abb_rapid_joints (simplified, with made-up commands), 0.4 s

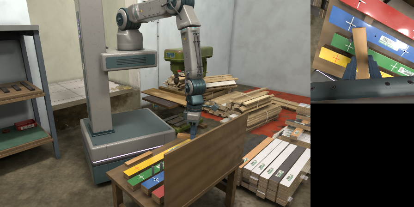R joints 73 77 -6 88 20 16 -52, 170 -498 363, 0 -1 -100, -67 -74 0, 24. Torso joints 310. Base. Camera -356 -1255 831, 39 86 -33, 91 -42 -1
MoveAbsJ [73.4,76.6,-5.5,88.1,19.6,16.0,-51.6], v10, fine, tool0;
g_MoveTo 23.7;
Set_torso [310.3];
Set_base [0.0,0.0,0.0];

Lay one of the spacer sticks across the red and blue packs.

MoveAbsJ [68.0,80.1,-11.8,77.7,27.3,24.9,-34.7], v150, fine, tool0;
g_MoveTo 0.0;
Set_base [0.1,0.0,0.0];
